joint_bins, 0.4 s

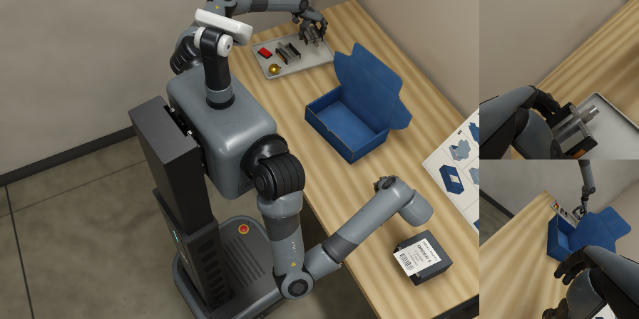R joints -17 29 20 131 73 -91 -60, 392 -321 952, 16 3 -99, 36 93 9, 50, tips 17 14 124, 27 80 125, 6 80 125, -16 80 121. L joints 60 58 -79 53 111 -32 -22, 706 420 885, 0 -2 -100, -95 30 0, 67, tips 16 -2 124, 27 -84 124, 6 -86 125, -14 -43 56. Torso joints 727. Base. Camera -283 -660 2219, 27 47 -84, 83 -55 -5

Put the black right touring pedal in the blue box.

127 128 129 128 128 128 128 134 128 128 128 128 128 128 128 128 128 128 128 128 131 135 126 139 124 128 136 140 128 128 128 128 128 128 128 128 128 128 128 128 128 128 128 128
